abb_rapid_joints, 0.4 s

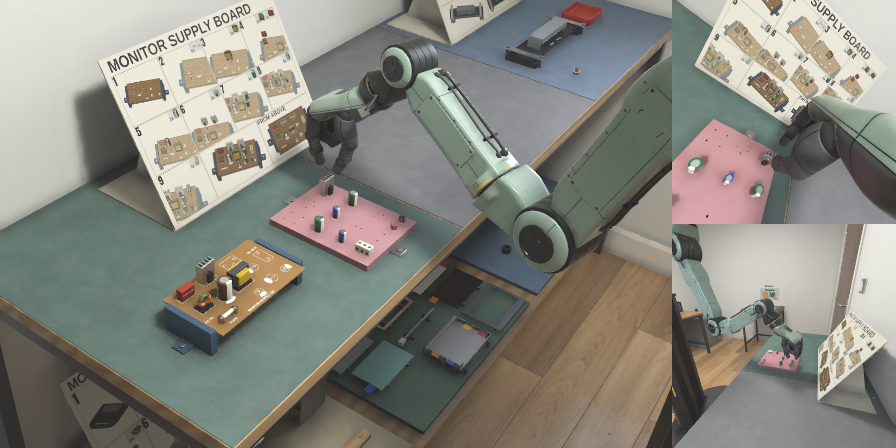R joints 45 16 104 5 -81 -7, 523 -387 78, 2 -2 -100, 80 -60 3, 9, tips 19 36 149, 21 77 150, 8 52 90, -13 48 80. Torso joints 634. Camera 479 887 876, 2 -81 -59, -100 -6 6
MoveAbsJ [44.7,15.6,104.1,4.7,-81.2,-6.6], vmax, fine, tool0;
g_MoveTo 9.2;
Set_thumb [19.5,36.2,148.7];
Set_index [20.5,77.1,150.0];
Set_middle [7.5,52.0,89.8];
Set_ring [-13.2,48.2,79.7];
Set_torso [634.4];

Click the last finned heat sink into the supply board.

MoveAbsJ [44.5,15.3,103.8,4.5,-80.5,-6.4], vmax, fine, tool0;
g_MoveTo 8.8;
Set_thumb [19.4,36.3,148.7];
Set_index [20.3,76.5,150.0];
Set_middle [7.4,52.1,90.0];
Set_ring [-13.2,48.6,78.9];
